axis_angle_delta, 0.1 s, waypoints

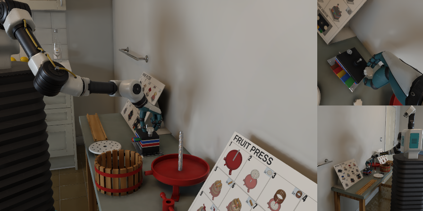R 399 -533 119, -1 -1 -100, 99 -17 0, 39, tips 15 20 124, 24 74 125, 6 74 125, -10 40 66, -21 39 60. Base. Camera -539 -1436 596, 71 65 -27, 68 -74 1

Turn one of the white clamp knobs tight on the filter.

position: 0.0 -0.2 0.1; rotation: 0.04 -0.01 1.00 16.0; gripper: 4.0; thumb: 0.0 0.0 0.0; index: 0.0 -0.1 0.0; middle: 0.0 0.0 0.0; little: 0.1 0.0 0.0
base: 0.0 0.0 0.0
